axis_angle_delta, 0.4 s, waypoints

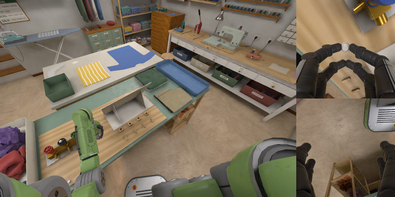R 105 -496 186, 0 0 -100, 0 100 0, 126, tips 18 -74 147, 18 74 147, -18 74 147, -18 -74 147. L 440 304 105, 0 0 -100, 100 -6 0, 11, tips 18 13 146, 18 -15 146, -18 -5 146, -18 6 146. Base. Camera 108 -8 850, 64 -7 -76, -10 -99 0

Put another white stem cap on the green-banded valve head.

right position: 0.1 0.0 0.0; index: 0.0 0.0 0.0; middle: 0.0 0.0 0.0; ring: 0.0 0.0 0.0
left position: 1.2 9.5 4.0; rotation: -0.10 0.99 -0.04 0.4; gripper: 0.0; thumb: 0.0 -0.7 -0.3; index: 0.0 1.0 -0.4; middle: 0.0 0.9 -0.4; ring: 0.0 -0.9 -0.4
base: 0.0 0.0 0.0
